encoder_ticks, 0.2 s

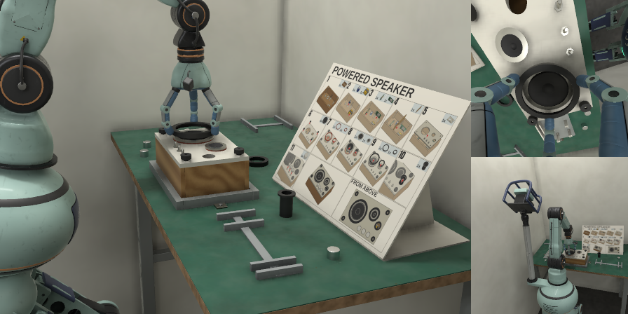R joints 1 0 130 0 40 -132, 318 -9 124, 0 0 -100, -64 77 0, 97, tips 0 -60 147, 48 27 147, -47 27 147. Torso joints 209. Base. Camera -30 -1246 481, 33 89 -32, 94 -34 0
2065,2046,3522,2051,2507,551,97,0,-60,147,48,27,147,-47,27,147,209,0,0,2048

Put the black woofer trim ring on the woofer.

2062,2050,3524,2053,2501,551,83,0,-45,147,32,17,146,-31,17,145,209,0,0,2048
